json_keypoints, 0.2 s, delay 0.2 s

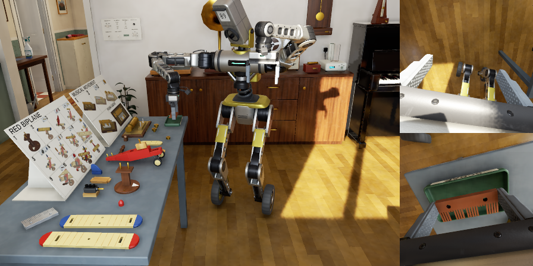R 333 -302 47, 0 0 -100, 95 32 0, 99. L 512 214 305, 0 0 -100, 0 -100 0, 110. Base. Camera 1874 476 612, -86 -35 -37, -37 93 -3
{"right": {"points": [333.0, -301.3, 166.5, 276.3, -320.5, 46.7, 389.3, -282.5, 46.4]}, "left": {"points": [511.6, 214.3, 424.7, 511.7, 149.3, 304.7, 511.7, 279.3, 304.7]}, "base": [0.0, 0.0, 0.000]}

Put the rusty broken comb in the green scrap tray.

{"right": {"points": [333.9, -302.5, 137.3, 286.5, -318.2, 17.3, 381.5, -287.0, 17.4]}, "left": {"points": [511.8, 214.2, 424.6, 511.9, 149.2, 304.6, 511.8, 279.2, 304.6]}}
